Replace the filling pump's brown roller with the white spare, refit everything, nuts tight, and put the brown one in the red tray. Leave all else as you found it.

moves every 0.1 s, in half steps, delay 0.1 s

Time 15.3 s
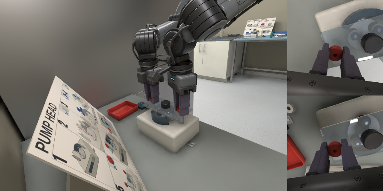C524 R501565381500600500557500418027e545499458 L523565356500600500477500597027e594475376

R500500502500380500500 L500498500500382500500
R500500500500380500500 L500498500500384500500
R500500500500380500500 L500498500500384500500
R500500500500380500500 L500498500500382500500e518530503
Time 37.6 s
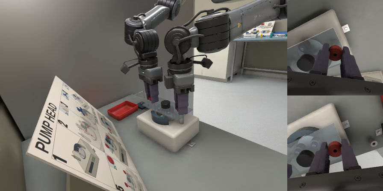C524 R501564381500600500445500584027e532479451 L523564356500600500519500402026e603494382

R500500500500384500500 L500500500500384500500
R500500502500384500500 L500500500498384502500
R500498502500392500500 L500498500498394500500
R500494502500434500500 L500494500500434500500
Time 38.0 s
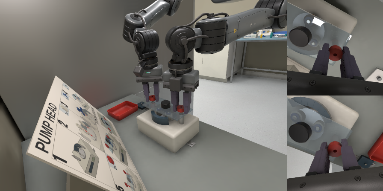C524 R501564381500600500400500510027e532474448 L523564355500600500589500454026e606501388

R500490502502478500500 L500492500
R500492502 L500494502
R500496500500500500500
L500500500500500500500
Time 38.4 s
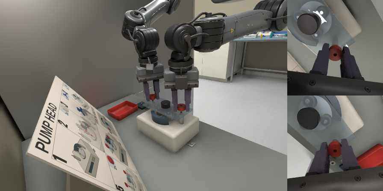C524 R501562382500600500402500481027e532473448 L523562356500600500598500481026e606502390

hold
hold
hold
R500494500 L500494500
R500488500500502500500 L502488498
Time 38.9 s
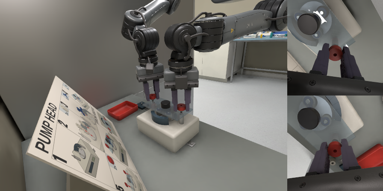C524 R501562382500600500402500480027e532473448 L523562356500600500598500481026e606502390

R497484504500516500500 L512482492500496500500
R496482510500536500500 L525482484500488500500
R495488517500562500500 L538492476500466500500
R494494523500584500500 L543502471500444500500
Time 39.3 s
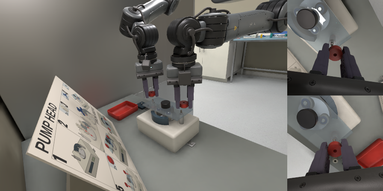C524 R500559383500600500400500494027e530474450 L526559354499600500599501485026e609504390

R493498527500596498500e490536533 L541522474500422500500
R491500529500600498500 L537540476500406498500
R491502529500600500500 L534558477500398498500
R489504527502602500500 L534570477498396500500
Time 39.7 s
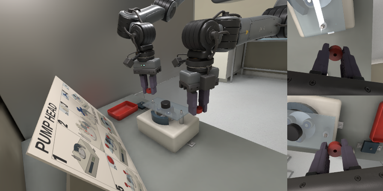C524 R499558388501600500419501559027e527481457 L535563348500600500591500541026e615509391

R491510527500602500500 L534574477498398500500
R491516527500600500500 L534576477498400500500
R491530529500600500500e514542527 L530574481498408500500e497500506
R491544529500602500500e521548530 L525568484498422502500
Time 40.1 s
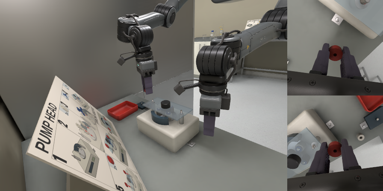C524 R497560393500600499474501597027e528488462 L541577343500600500544500590026e616510392

R493560529500600500500e523550534 L518554489500448502500
R491568527500600500500e523548534 L509540495500474500500
R489570527500600500500e525546535 L500522498500490500500
R489570527500598502500 L498510498
